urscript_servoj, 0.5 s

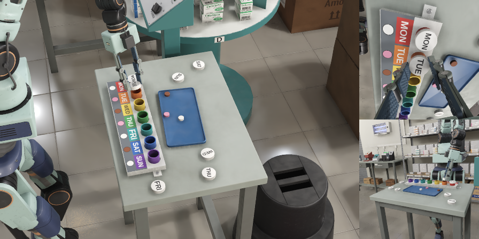R joints -34 30 -5 124 -30 30 -60, 409 120 72, 13 -26 -96, 89 45 0, 39. Torso joints 422. Camera 226 -1313 1329, 16 69 -71, 97 -24 -1
servoj([-0.5923, 0.5292, -0.0873, 2.1658, -0.5279, 0.5256, -1.0495])
rq_move(183)
set_torso([0.422])

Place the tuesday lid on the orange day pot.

servoj([-0.5889, 0.5451, -0.0936, 2.1684, -0.5345, 0.5072, -1.0423])
rq_move(197)
